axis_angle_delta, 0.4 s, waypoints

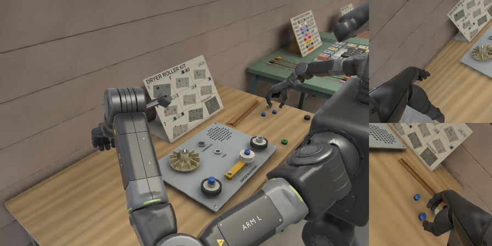R 441 -597 49, 0 0 -100, 96 29 0, 33, tips 15 23 124, 23 70 125, 7 71 125, -10 40 66, -22 39 59. L 438 378 305, 0 0 -100, -97 25 0, 96, tips 15 12 123, 21 -106 124, 4 -106 125, -13 -107 122, -28 -104 102. Base. Camera -80 734 774, 55 -65 -52, -76 -65 -1

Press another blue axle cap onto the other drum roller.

right position: -0.1 0.0 -1.2; gripper: 3.3; thumb: 0.0 0.0 0.0; index: 0.0 0.0 0.0; ring: 0.0 0.0 0.0; little: 0.0 0.0 0.0
left position: 0.0 0.0 0.0
base: 0.0 0.0 0.0
